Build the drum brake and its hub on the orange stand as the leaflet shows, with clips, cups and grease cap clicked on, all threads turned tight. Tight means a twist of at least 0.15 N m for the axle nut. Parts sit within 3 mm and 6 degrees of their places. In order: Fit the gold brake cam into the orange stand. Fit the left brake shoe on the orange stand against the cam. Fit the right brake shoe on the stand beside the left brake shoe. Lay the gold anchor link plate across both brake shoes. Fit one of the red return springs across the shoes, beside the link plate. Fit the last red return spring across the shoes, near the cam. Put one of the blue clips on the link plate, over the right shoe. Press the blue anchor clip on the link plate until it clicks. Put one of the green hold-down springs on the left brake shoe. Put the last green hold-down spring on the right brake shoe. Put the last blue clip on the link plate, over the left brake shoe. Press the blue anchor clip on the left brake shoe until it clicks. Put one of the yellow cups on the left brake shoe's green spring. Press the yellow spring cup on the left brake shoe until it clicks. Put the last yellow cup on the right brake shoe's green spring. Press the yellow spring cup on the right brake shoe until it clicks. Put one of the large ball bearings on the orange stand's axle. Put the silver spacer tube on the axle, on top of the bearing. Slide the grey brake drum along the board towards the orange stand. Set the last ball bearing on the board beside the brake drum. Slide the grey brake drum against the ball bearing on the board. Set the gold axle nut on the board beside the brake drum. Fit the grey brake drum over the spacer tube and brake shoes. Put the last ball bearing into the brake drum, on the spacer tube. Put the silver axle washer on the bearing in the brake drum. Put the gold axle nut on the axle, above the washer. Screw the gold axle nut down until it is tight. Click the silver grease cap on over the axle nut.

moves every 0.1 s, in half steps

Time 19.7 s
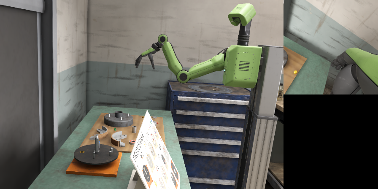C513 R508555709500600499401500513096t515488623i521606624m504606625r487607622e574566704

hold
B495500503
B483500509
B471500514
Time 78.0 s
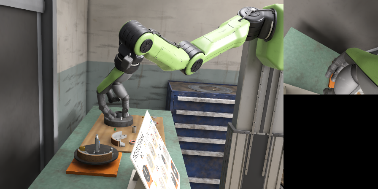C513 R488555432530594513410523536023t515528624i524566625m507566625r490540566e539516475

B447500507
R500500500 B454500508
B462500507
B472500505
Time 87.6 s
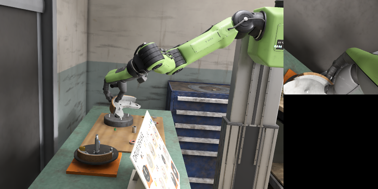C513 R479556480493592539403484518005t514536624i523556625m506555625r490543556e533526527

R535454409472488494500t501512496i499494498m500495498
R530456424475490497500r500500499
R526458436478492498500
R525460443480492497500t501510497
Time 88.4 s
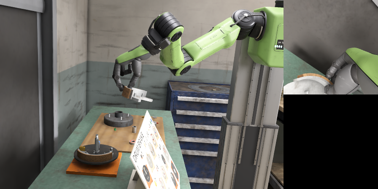C513 R490540454493599511401492509005t514535624i524556625m507554625r490543556e537524512

Rt501509497
Rt501508498m499497499
hold
Rt501507498i500497499r500500501
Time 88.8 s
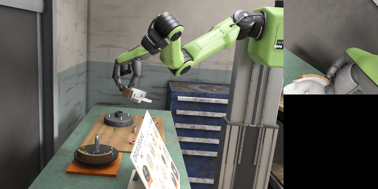C513 R489540454494599511401493509005t514535625i523556625m506554625r490543556e537524512

Rm500498499
R503500501t501507498i500498499r500500502
Rt501506498
Rm500498499r500499502
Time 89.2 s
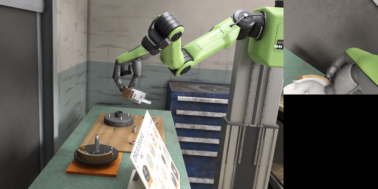C513 R490541454494599511401492509006t514535625i524556625m506555625r490543558e537524512

Rt501507498
Rt501509497i499497499
Rt501511497i499496499m500497499r500501499 B503500496
Rr500501498 B514500485
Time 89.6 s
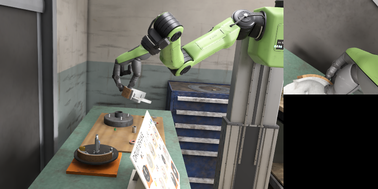C513 R489540455494599511401492510005t515535624i524556625m507555626r490542558e537524512

Rm499496498 B529499469
R497502493t501509497 B543498454
Rt501508498r500500499 B552497444
R495504493t501507498m500497499 B557497439
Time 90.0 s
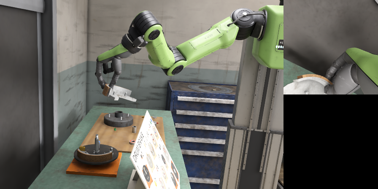C513 R472540460495599512403492525005t515535624i524556625m506555625r490543556e529524510

B558497439
R500498506i499497499m500498499r500500501 B553497443
R502498506500500500500t501507498 B544498451
R504496505t501506498 B533499465
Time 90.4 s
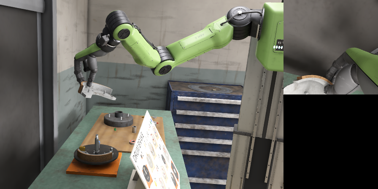C513 R455541468497599513409492540006t515535625i523556625m506555625r490543557e519524509

Rr500499501 B518499482
R505496502t501507498 B505500490
R508494503t501509498 B499500484
R505494507t501510497i500496498m500497499r500501500 B499500466
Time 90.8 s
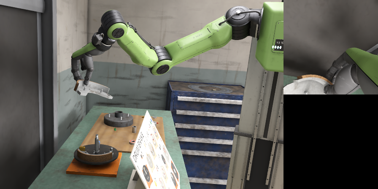C513 R452540475498599513411492545006t515535625i523556625m506555625r490542558e517524510

Rr500501499 B500500450
Rt501508498i499496499 B500500439
B500500435
R501498502 B500500435
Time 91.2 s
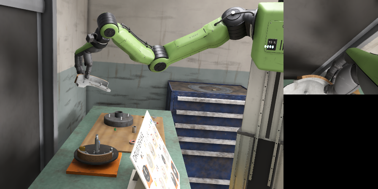C513 R447541510501599513420492560006t515535625i523556625m506555626r490543557e518524531

Rt501507498 B500500442
R504496500t501506498i500497499m500498499 B500500454
Rt501505498i500498499r500499501 B500500471
R500500494r500499502 B500500488
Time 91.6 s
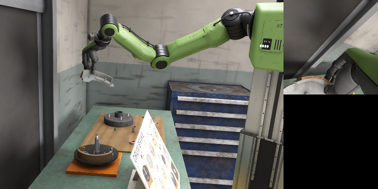C513 R448540534502599513428492569006t515534625i524556625m506555626r490542557e521524548

R501500491r500499503
R502498495t501509498i499497499r500500502
Rt501511497i499496499m500497499r500500499
Rt501512496i499495498m500496498r500501498
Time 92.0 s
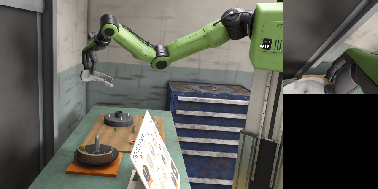C513 R448540532502599513428492569006t515535624i524557625m506555626r490542559e521524548

Rt500510497r500501497
Rt500508497
Rt500508498i499496499
Rt501508498
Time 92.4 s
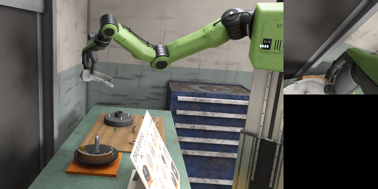C513 R448541532502599513428492569006t515535624i524556625m507555625r490543556e521524548

R502498499t501510497
Rm499497499
R500506500t501508498e500506500
R500518500e500518500
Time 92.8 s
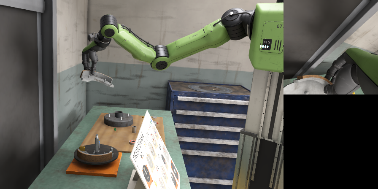C513 R448542533502599513428492569006t515535625i524556625m506555626r490543556e521524548

R502530499t501507498m500497499e500532500
R502540499t501507498i500497499r500500501e500540500
R500550500t500506498m500498499e502544499
R500546500t500505498r500499502e502544499
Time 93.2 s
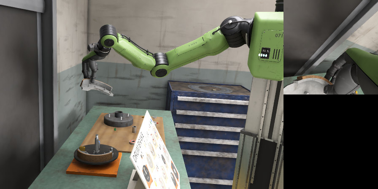C513 R448552533502599513428492569006t515535625i524556625m506555626r490543557e521532548

R500542500e500542500
R502540499i499498499e500540500
R502538499t501507498i499497499e500538500
R502536499t501509498m500497499e500538500
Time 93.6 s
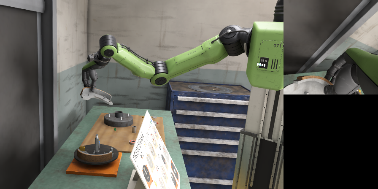C513 R448560532502599513428492569006t515534624i524556625m506555626r490542558e521542549

R500536500t501512497i499496499m500496499r500501499e499538498
R500538500i499495498m500496498r500501498e499540498
R500540500t501510497e500542500
R502538499t500507498i499496498e500542500
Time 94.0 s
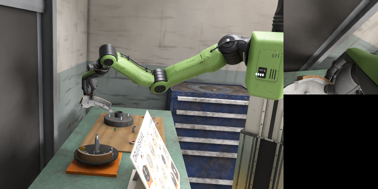C513 R448570533502599513428492569005t515535624i524556625m506555626r490543557e521550548

R502540499i499496499m500497499e500542500
R500538500t500506498i499497499e499540498
R500534500r500500501e497538499
R501520497e497530499
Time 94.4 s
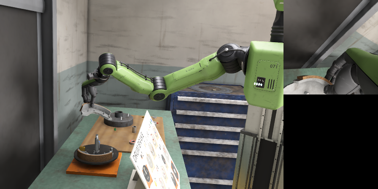C513 R448578533502599513428492569006t515534625i523556625m507555626r490543557e521559548

R501506497e497514499
Rr500499501
Rt501507498
Rt501508498
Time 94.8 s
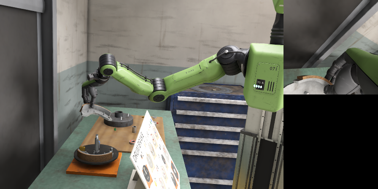C513 R448578532502599513428492569006t515534625i523556625m507555626r490542558e521561548

R500502500
R496494500499498498500
R480462504497492486500t500507498
R466430507491484471500
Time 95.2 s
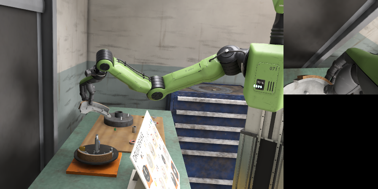C513 R445572533509599511425499566006t515535625i523556625m507555626r490542558e519558546

R464414506483476464500
R472414505476470462500t500506498
R487426501473468463500
R503446490470472467500
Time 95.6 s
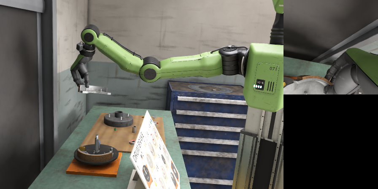C513 R441556533536593498417533546006t515534624i523556625m507555626r490542558e511536536

R518492474472490466500t501508498
R526538462478510466500t501509498m499497498
R523576465494532474500r500501499
R520596479510548483500t501508498
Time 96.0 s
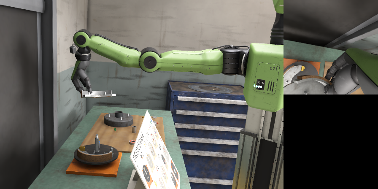C513 R446563526553583483430554547006t515535625i523556625m506555626r490542558e509525531

R519604495520552490500
R519602505524552495500t500507498
R520600513528550500500m500497499
R523600519529550503500
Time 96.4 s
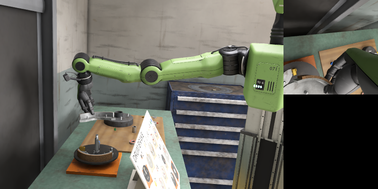C513 R450586527549584477457546578006t515535625i523557625m506555625r490543557e511538529

R525598525530548505500
R526592528529542508500
R522578524522530506500t500506498i500497499r500499501
R515562516513520506500
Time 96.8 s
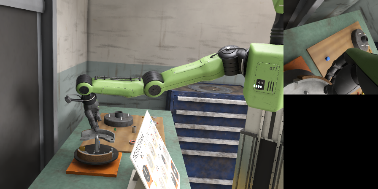C513 R455608532537591482484526595006t515535625i524556625m506555626r490542558e515551530

R507534508506510504500
Rt500507498
R502498499500500500500t500508498
Ri499497499
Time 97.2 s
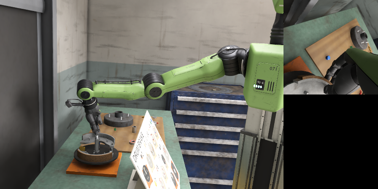C513 R456611533536592482486524596006t515535625i524556625m506555626r490542558e515553530

Rr500501499
R500500500
R502504499497502499500
R502508499
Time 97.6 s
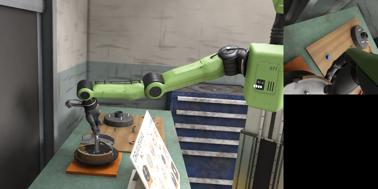C513 R456611533536591481487525596006t515535625i524556625m506555626r490543557e515552530

R502510499t500506498r500499501
R500512500
R500514500
R501518497t500507498
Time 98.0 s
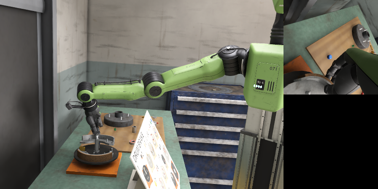C513 R456614534536591481487525596005t515536624i524557625m506556626r490542558e515552529

R500522496500498500500t500508498i499495499m500495498r500501499
R500526496496498501500m500494497
R500526496494500500500t501507498i499493498m500492497r500501498
R502518495t502504499i499493497m499493497
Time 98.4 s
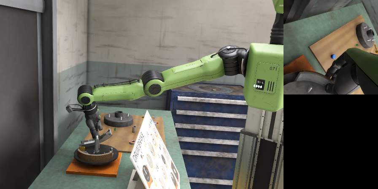C513 R455618534535591478487528595004t514539623i524559626m507557627r490543556e514550528

Rt502502500
Ri499493498m499493497
Rm500492496r500500501
R504502494
